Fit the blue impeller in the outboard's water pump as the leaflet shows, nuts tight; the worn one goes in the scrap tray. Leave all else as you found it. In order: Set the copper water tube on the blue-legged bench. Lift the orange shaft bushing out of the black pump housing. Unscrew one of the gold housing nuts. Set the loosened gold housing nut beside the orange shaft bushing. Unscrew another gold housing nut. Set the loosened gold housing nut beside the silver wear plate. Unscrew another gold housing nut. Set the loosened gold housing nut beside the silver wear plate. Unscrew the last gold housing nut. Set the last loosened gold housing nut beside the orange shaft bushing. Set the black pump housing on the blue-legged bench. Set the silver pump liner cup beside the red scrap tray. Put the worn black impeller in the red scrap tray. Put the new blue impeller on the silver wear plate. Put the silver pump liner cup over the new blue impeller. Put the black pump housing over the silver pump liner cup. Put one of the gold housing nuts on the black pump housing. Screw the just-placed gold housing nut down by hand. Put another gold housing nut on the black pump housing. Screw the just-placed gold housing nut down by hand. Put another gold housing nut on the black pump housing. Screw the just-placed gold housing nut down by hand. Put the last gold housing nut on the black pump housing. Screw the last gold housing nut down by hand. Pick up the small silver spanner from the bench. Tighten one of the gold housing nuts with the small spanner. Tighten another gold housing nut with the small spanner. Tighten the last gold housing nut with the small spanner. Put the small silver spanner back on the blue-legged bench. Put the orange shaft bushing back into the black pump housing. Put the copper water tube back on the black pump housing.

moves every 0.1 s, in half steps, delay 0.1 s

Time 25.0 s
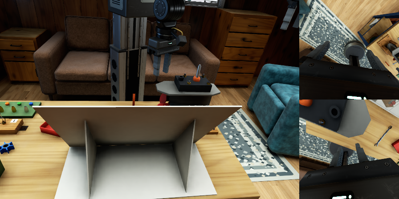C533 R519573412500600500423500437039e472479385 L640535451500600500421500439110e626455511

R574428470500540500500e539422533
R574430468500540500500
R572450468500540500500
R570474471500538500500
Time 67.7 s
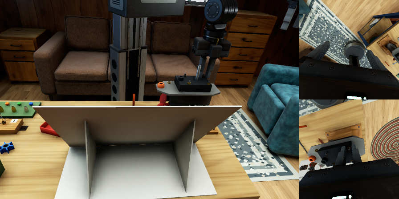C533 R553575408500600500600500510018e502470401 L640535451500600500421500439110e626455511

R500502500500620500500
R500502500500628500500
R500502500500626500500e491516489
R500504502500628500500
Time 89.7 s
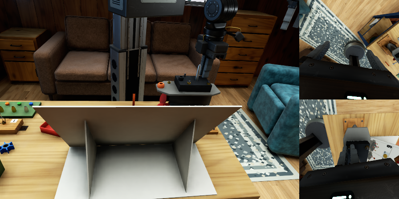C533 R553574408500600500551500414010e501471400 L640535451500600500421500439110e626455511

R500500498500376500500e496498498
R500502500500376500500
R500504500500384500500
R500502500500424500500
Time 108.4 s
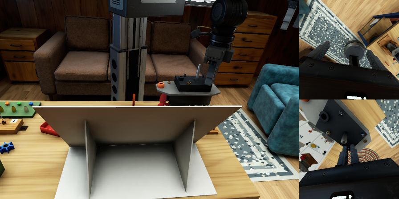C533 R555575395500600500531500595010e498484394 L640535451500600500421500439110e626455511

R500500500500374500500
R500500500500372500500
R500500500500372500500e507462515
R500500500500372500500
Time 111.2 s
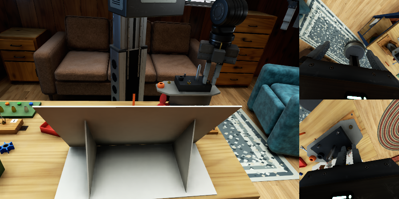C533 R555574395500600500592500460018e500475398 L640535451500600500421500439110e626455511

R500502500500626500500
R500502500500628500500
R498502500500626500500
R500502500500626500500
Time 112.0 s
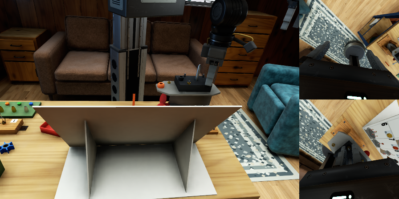C533 R555574395500600500446500416018e497485394 L640535451500600500421500439110e626455511

R498502502500628500500e502494502
R498502500500628500500e502486504
R500502500500626500500e500492502
R500502500500626500500e502496502
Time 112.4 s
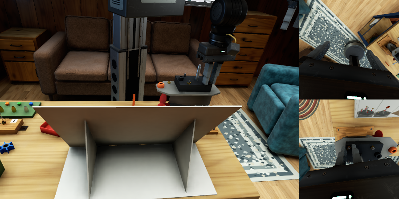C533 R554574395500600500401500488018e497484394 L640535451500600500421500439110e626455511

R500502500500628500500e502496502
R500502500500628500500e500498500
R500502500500626500500e500492502
R500502500500626500500
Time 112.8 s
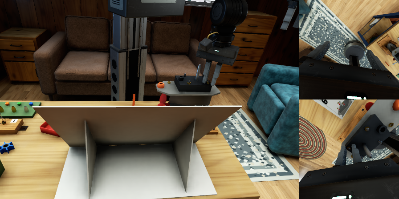C533 R555574395500600500427500568018e497484394 L640535451500600500421500439110e626455511

R498502500500626500500e502496502
R498502500502626500500e498492500
R500502500500628500500e500488502
R500502502500628500500e496498498
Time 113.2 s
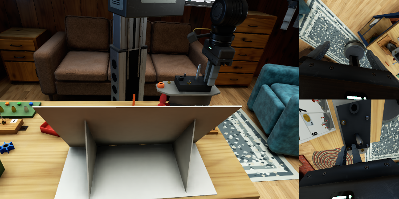C533 R554574395500600500505500600018e497484394 L640535451500600500421500439110e626455511

R500502502500620500483e502496502
R500502500500580500500
R500502500500534500500
hold
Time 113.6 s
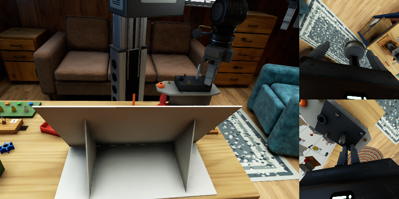C533 R555574395500600500558500581010e498485394 L640535451500600500421500439110e626455511

hold
hold
R500500500500452500500e502478506
R500500500500404500500
R500500500500376500500
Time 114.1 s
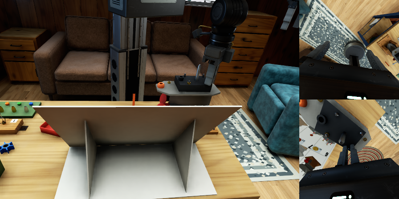C533 R555574395500600500541500591010e498482395 L640535451500600500421500439110e626455511

R500500500500374500500e505466512
R500500500500372500500
R500500500500372500500
R500500500500374500500
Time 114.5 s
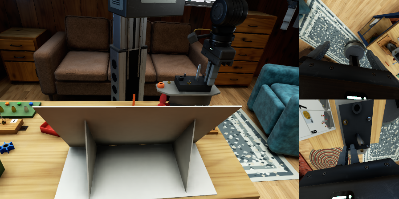C533 R555574395500600500456500590010e499477397 L640535451500600500421500439110e626455511

R500500500500374500500e503478508
R500500500500374500500e498490502
R500500502500372500500
R500500502500372500500e498492502
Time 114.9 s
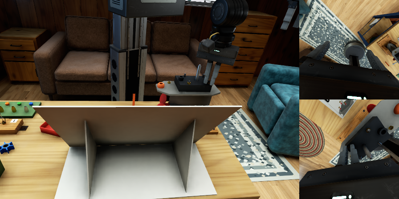C533 R555574395500600500407500536010e500475398 L640535451500600500421500439110e626455511

R500500502500372498500e496496498
R500500502500374498500e496496498
R500500500500374500500e496496498
R498500500500374500500
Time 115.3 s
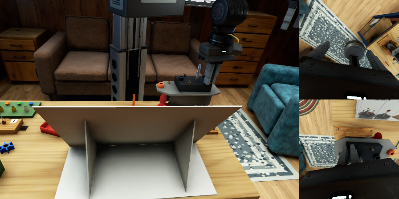C533 R555574395500600500413500451010e500475398 L640535451500600500421500439110e626455511

R498500500500372500500e496492500
R498500500500374500500e496498498
R500500500500374500500
R500500500500374500500e498496500
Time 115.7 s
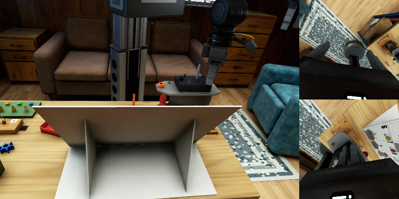C533 R555574395500600500481500402010e500475398 L640535451500600500421500439110e626455511

R500500500500374500500e496498498
R500500500500374500500
R498500500500372500500e498494500
R500500500500374500500
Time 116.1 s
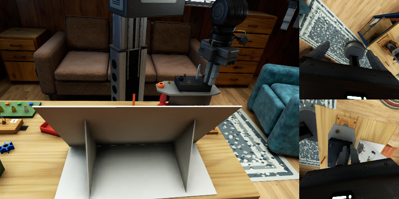C533 R555574395500600500563500423010e500475398 L640535451500600500421500439110e626455511

R498502500500382500510
R498502500500420500508
hold
R500500500
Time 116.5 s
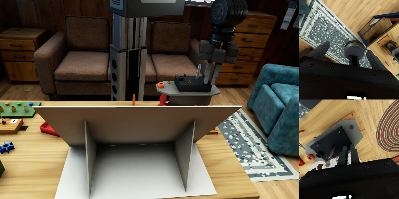C533 R554574395500600500599500490020e501473399 L640535451500600500421500439110e626455511

R500502500500508500500
R500502500500548500500
R500502502500594500500
R500502500500622500500
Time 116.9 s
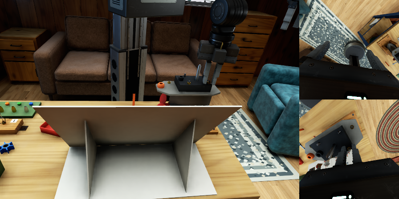C533 R554574395500600500596500470018e500475398 L640535451500600500421500439110e626455511

R500502500500626500500
R500502500500628500500
R500502500500628500500
R500502500500626500500
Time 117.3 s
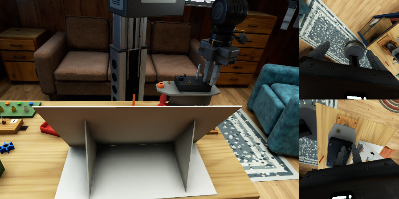C533 R555574395500600500539500408018e498481395 L640535451500600500421500439110e626455511

R498502500500626500500
R498504500500626500500e496506496
R500502500500628500500e496498498
R500502502500628500500e502496502
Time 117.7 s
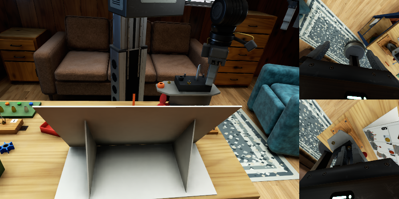C533 R554574395500600500455500411018e497484394 L640535451500600500421500439110e626455511

R500502502500626500500e500500500
R500502500500626500500e500492502
R500502500500628500500e498494500
R500502500500628500500e500490502
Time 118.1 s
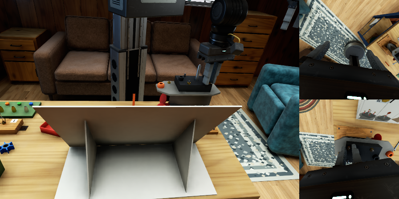C533 R555574395500600500403500477018e497484394 L640535451500600500421500439110e626455511

R500502500500628500500
R500502500500626500500e504492504
R500502500500628500500
R500502500500628500500e500490502
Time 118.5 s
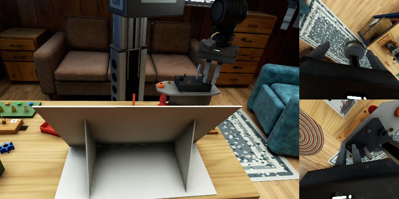C533 R555574395500600500420500560018e497484394 L640535451500600500421500439110e626455511

R498502500500626500500e498494500
R498500500500626500500e500490502
R500502502500626500500e500500500
R500502500502628500500e498494500
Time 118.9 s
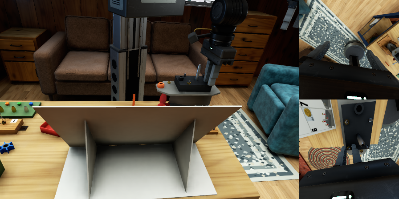C533 R554574395500600500483500599018e497484394 L640535451500600500421500439110e626455511

R500502500502618500483
R500502500500580500500
hold
R500502500500506500500
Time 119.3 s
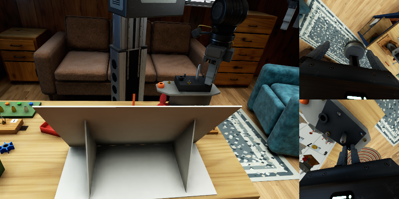C533 R555574395500600500558500582010e497486394 L640535451500600500421500439110e626455511

R500502500500492500500
R500502500500454500500
R500502500500410500500e500472506
R500502500500384500500
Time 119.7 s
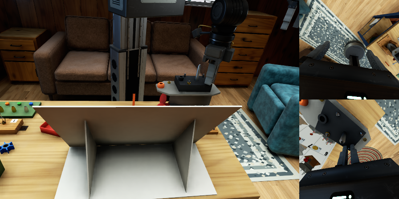C533 R554574395500600500549500587010e497485394 L640535451500600500421500439110e626455511

R500502500500376500500
R500502500500376500500e507468512
R500502500500376500500
R500502500500376500500
